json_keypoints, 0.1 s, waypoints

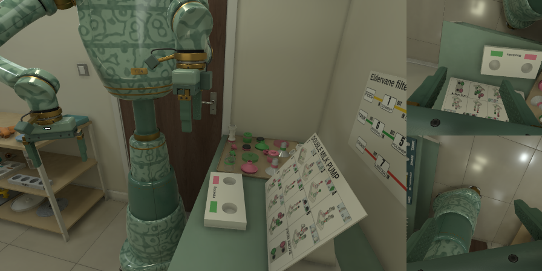R 362 -244 1059, 0 0 -100, 0 -100 0, 110. L 519 114 1200, 0 1 -100, -87 49 0, 76. Base. Camera 976 12 1366, -88 25 -40, 27 96 0
{"right": {"points": [362.4, -243.5, 1178.6, 362.3, -178.5, 1058.6, 362.3, -308.5, 1058.6]}, "left": {"points": [518.9, 113.3, 1319.7, 476.9, 137.7, 1199.9, 560.4, 90.4, 1199.4]}, "base": [0.0, 0.0, 0.000]}

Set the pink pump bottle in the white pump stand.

{"right": {"points": [361.4, -243.1, 1168.2, 361.3, -178.1, 1048.1, 361.4, -308.1, 1048.2]}, "left": {"points": [519.4, 115.3, 1309.2, 477.2, 138.9, 1189.4, 560.2, 90.7, 1189.1]}, "base": [0.2, -0.1, -0.001]}
